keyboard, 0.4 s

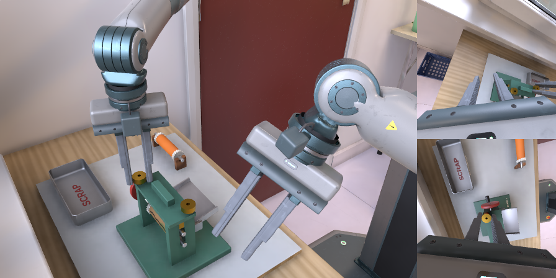R -140 502 592, 0 100 -1, 97 0 23, 27. L 34 450 388, -49 86 -12, -78 -37 51, 42. Base. Camera 1428, -1 58 82, 100 1 0

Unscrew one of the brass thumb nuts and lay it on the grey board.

R> q48 x4
